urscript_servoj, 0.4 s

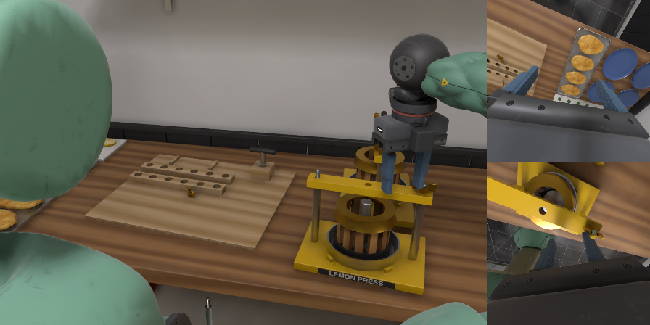R joints 127 74 -112 123 -74 96 25, 589 -406 194, 0 0 -100, 39 -92 0, 50. L joints 117 61 -92 105 108 -107 46, 697 375 317, 0 0 -100, 0 100 0, 110. Torso joints 552. Camera -158 -247 582, 89 14 -43, 15 -99 -2
servoj([2.2153, 1.2866, -1.9487, 2.1512, -1.2971, 1.6810, 0.4448]) # right
rq_move(139) # right
servoj([2.0354, 1.0595, -1.6066, 1.8286, 1.8896, -1.8631, 0.8114]) # left
rq_move(0) # left
set_torso([0.552])

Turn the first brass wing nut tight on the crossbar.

servoj([2.2203, 1.2570, -1.9725, 2.0966, -1.3041, 1.6608, 0.3389]) # right
servoj([2.0374, 1.0593, -1.6056, 1.8282, 1.8911, -1.8649, 0.8119]) # left
set_torso([0.551])
